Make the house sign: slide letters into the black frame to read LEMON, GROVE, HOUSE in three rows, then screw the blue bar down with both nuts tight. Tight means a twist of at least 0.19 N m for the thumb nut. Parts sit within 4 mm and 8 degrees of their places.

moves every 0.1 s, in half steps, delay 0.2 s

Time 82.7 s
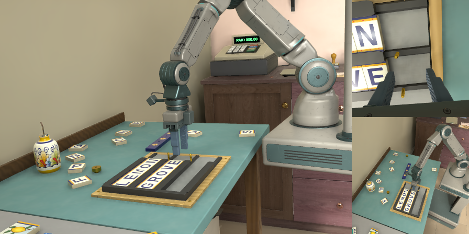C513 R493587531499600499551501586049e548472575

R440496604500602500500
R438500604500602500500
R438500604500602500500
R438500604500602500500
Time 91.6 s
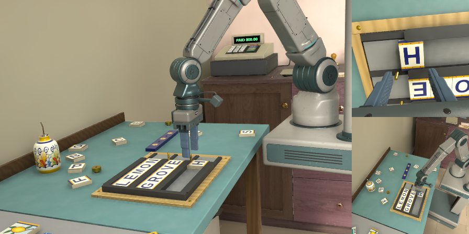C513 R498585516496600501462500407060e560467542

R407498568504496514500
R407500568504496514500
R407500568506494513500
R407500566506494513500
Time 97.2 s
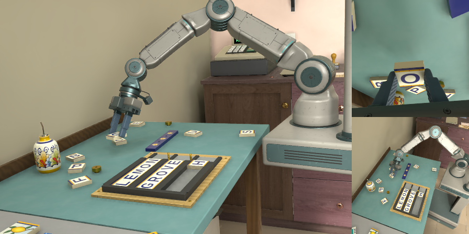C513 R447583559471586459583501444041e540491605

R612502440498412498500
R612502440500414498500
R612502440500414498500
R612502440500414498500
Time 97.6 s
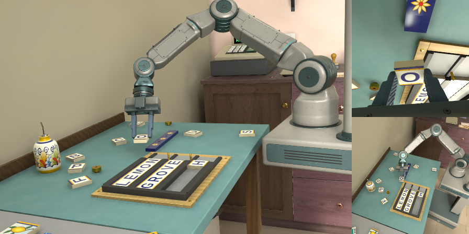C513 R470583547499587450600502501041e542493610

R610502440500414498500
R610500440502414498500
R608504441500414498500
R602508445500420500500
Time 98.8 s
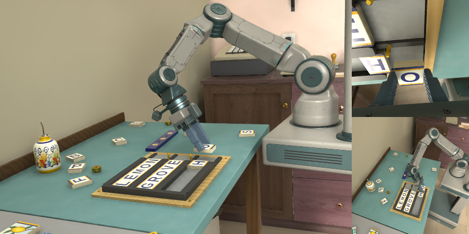C513 R513587524545587480539501592041e534496599

R500534502498500496500
R500540500
R500532498
R499520492
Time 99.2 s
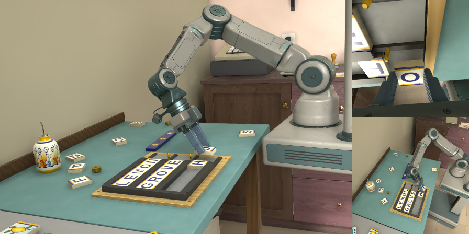C513 R513591524547586479540501592041e531500599

R495510489500500500510
R487502473500502500508
R481502458
R477500442
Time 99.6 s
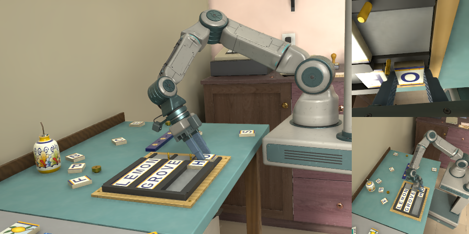C513 R513594523547586479540501592042e530501598

R475500443
R481500456
R489500473
hold
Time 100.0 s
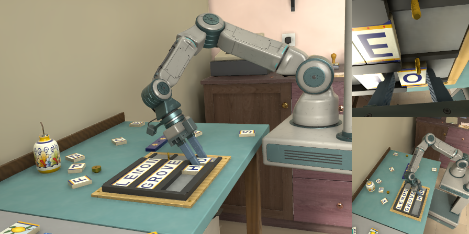C513 R508595512547586479540501592049e525505589

hold
R500500500
hold
hold
R500480502
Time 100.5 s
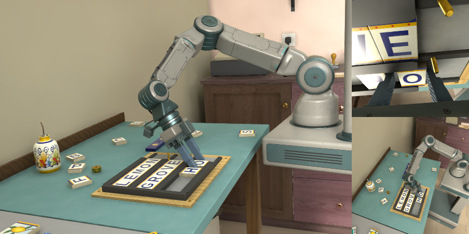C513 R507595509547586479540501592049e524506588

R501460508500504500500
R502446530502528504500
R501452556505558507511
R500466581509582511500
R501484589511592511500
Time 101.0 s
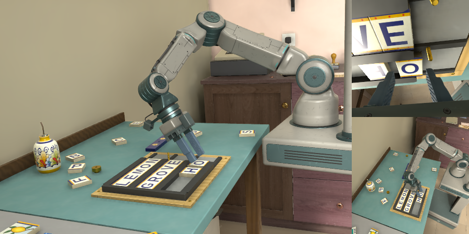C513 R507587513543587474551501586049e532496594

R501496589513596508500
R501500591513598506500
R501500591515598504500
R501500591516596502500
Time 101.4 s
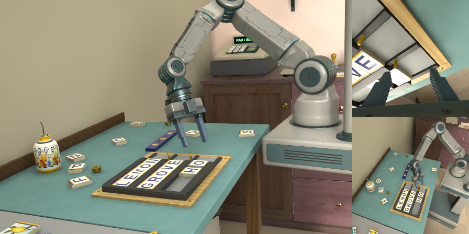C513 R507584530515591462592501539060e552477603

R499500589516596498500
R499500591516596496500
R499500591513596494500
R501498591513596492500
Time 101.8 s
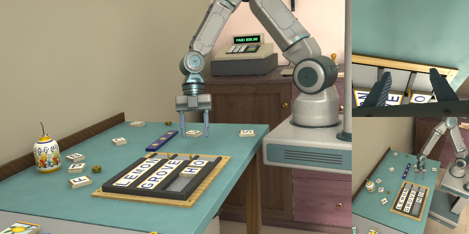C513 R506584549491595470596500472060e567464595

R501498591513596488500
R501498591510596487500
R499500589508598485500
R499500591506598485500
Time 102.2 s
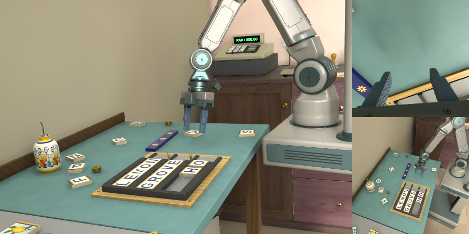C513 R506584565483597485565500424060e572459586

R501500591504598483500
R501502591500596484500
R501508589498596484500
R500514585496590486500
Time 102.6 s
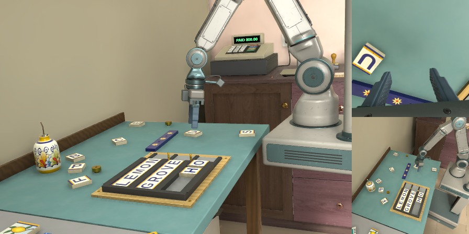C513 R506584585489599500495499400060e570459581

R500526564497570490500
R501532542497544494500
R500524520498522496500
hold
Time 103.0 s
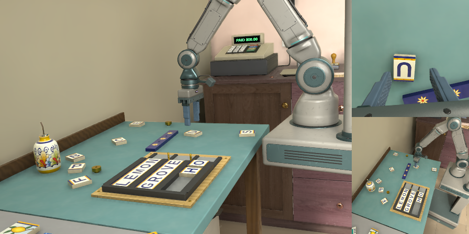C513 R506588600498600501443500418060e563463585

hold
hold
hold
hold
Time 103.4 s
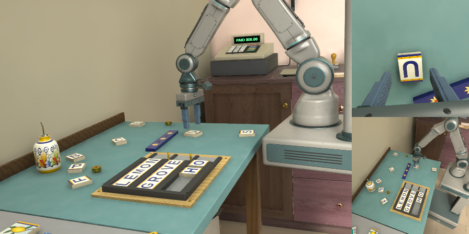C513 R506590602500600500438500422060e562464585

R500520498
R500540498
R500546500
R500534500500500502500
R500518500
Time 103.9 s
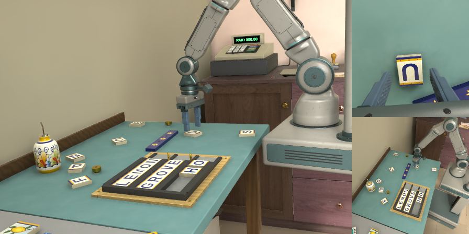C513 R506595602500600500438500422060e558467587

hold
hold
R500498500500500500460
R502498500500500500460
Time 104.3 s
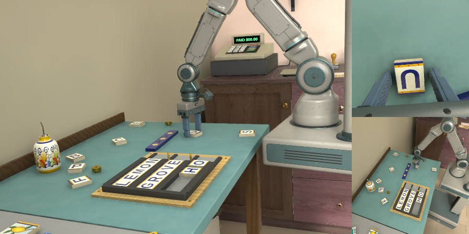C513 R506598602499600500438499422060e557468587

R500500500500500500460
R500500500500500500490
R500496500500500500490
R500478500500500500490
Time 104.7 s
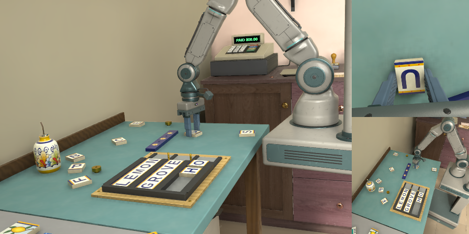C513 R506598602499600500438499422041e557468587

R502458496
R503442473500496500500
R504438447500494500500
R506452417500492500500
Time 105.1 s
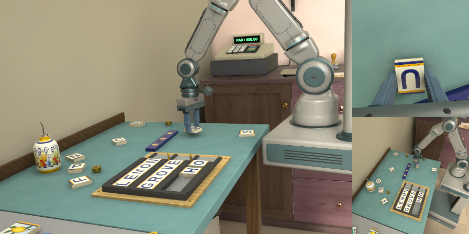C513 R506591600499600500438499421041e561464585

R508472400500490500500
R509490392500488498500
R509498390500490498500
R509500390500490500500
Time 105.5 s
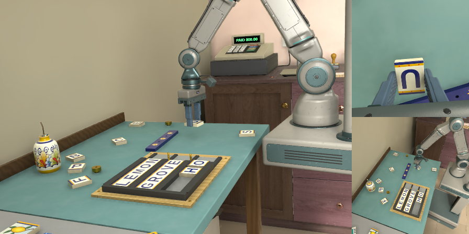C513 R508584581499600500444499417041e567460576

R509500390500490500500
R509500390500488500500
R507500390498488500500
R507500390498488500500
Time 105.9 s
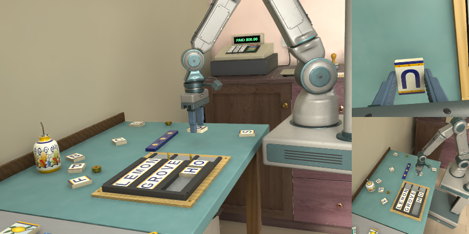C513 R510584559499600500450500413041e568459568

R509500390498490500500
R509504390500490500500
R510508396500490500500
R506516417500492500500
